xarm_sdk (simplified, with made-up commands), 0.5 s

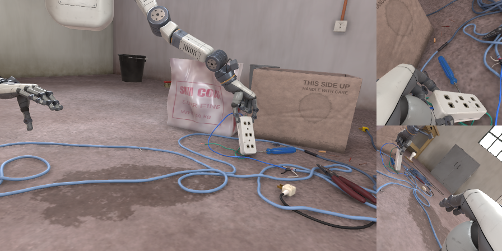R 422 -61 121, 29 53 -80, 28 75 60, 96, tips 15 -12 123, 21 106 124, 4 106 125, -13 107 122, -28 104 102. L 429 570 120, 20 -1 -98, 2 -100 2, 23, tips 17 -25 124, 13 -81 125, 6 -45 63, -10 -43 56, -22 -42 51. Camera 1246 157 329, -93 25 -26, 24 97 7
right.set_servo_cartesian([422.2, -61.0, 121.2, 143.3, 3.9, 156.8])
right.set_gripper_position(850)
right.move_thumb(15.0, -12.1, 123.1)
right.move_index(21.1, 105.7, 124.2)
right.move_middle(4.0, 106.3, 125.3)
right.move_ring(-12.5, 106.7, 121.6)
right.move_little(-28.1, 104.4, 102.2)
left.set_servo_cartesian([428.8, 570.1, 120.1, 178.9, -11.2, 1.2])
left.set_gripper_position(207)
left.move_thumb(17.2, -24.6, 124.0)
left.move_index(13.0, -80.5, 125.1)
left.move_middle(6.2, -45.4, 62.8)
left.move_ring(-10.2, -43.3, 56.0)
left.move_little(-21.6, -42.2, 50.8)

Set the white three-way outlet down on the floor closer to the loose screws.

right.set_servo_cartesian([422.3, -61.1, 121.3, 143.3, 3.9, 156.8])
right.move_thumb(14.9, -12.0, 123.1)
right.move_ring(-12.6, 106.7, 121.6)
left.set_servo_cartesian([387.7, 590.6, 120.5, 176.3, -11.8, -6.3])
left.set_gripper_position(72)
left.move_thumb(19.5, -60.5, 109.0)
left.move_index(19.0, -42.1, 113.7)
left.move_middle(6.3, -45.4, 62.7)
left.move_ring(-10.4, -43.5, 55.8)
left.move_little(-21.2, -42.2, 50.7)
